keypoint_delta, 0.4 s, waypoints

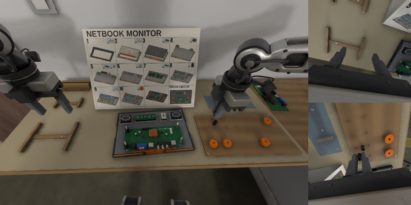R 221 339 268, 0 100 0, 5 0 -100, 12. L -305 291 240, 0 100 0, 100 0 8, 70. Base. Head 4 47. Camera 1255, 0 73 68, 100 0 0

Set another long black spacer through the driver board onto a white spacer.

R366469464498500494500500504 L500500500 B500500500
